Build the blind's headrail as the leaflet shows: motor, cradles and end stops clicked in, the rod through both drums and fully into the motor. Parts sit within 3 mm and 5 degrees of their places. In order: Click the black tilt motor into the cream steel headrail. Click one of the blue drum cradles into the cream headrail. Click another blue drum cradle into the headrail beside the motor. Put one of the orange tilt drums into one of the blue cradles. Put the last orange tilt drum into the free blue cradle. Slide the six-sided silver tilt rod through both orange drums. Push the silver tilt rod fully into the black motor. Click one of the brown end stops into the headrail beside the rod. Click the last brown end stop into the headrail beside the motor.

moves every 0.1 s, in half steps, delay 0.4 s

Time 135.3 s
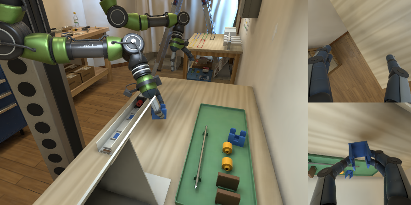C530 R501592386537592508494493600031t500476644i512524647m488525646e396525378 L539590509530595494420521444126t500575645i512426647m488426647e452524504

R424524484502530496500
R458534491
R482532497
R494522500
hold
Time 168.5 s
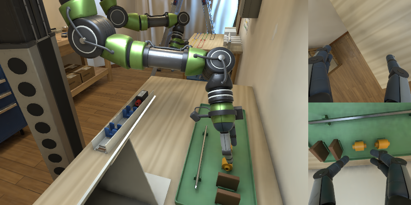C530 R551597343528595491533499594050t500466645i512533646m488533647e458526381 L539590509530595494420522444126t500575645i512426647m488426647e452524504

R498534500
R498524500
hold
R496506502
hold
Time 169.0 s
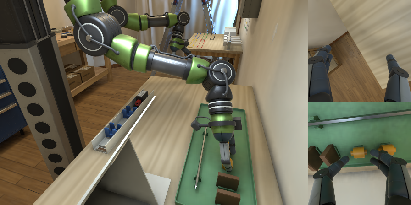C530 R552606343527596490534501594050t500466645i512533646m488533647e462524380 L539590509530595494420522444126t500575645i512426647m488426647e452524504

hold
R498498500
hold
Rt500508500i500492500m500491500
Rt500512500i500488500m500488500
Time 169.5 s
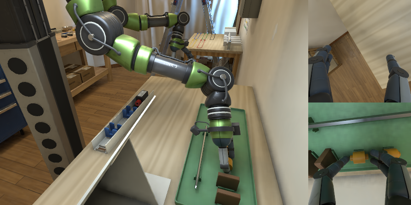C530 R552610343527596490534500594050t500466645i512533646m488533647e463524380 L539590509530595494420522444126t500575645i512426647m488426647e452524504

Rt500511500i500488500m500488500
Rt500505500i500499500m500496500
Rt500502499i500498499m500500499
Rt500506498i500494498m500499499
Rt500504498m500499499
Rt500506498i500492498m500496499
